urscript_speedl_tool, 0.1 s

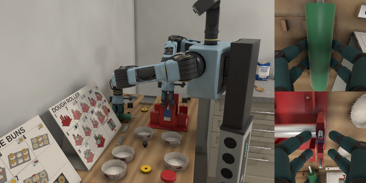R 156 465 1169, 1 100 0, -26 0 -97, 28, tips 19 -22 131, 19 22 131, -19 22 131, -19 -22 131. L -126 584 1278, -2 99 -14, -12 -14 -98, 30, tips 19 22 130, 19 -24 131, -19 -24 131, -19 22 130. Base. Camera 612, -1 32 95, 100 2 0

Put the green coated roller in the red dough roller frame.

speedl(in_tool([-0.014, -0.013, 0.012, -0.05, -0.06, 0.07]), a=5) # right
rq_move(191) # right
set_thumb([0.000, 0.000, 0.000]) # right
set_index([0.000, 0.000, 0.000]) # right
set_middle([0.000, 0.000, 0.000]) # right
set_ring([0.000, 0.000, 0.000]) # right
speedl(in_tool([0.000, 0.012, -0.078, 0.00, 0.00, 0.00]), a=5) # left
rq_move(220) # left
set_thumb([0.000, 0.000, 0.000]) # left
set_index([0.000, -0.020, 0.010]) # left
set_middle([0.000, -0.020, 0.010]) # left
set_ring([0.000, 0.009, 0.010]) # left
set_base([0.000, 0.000, 0.00])
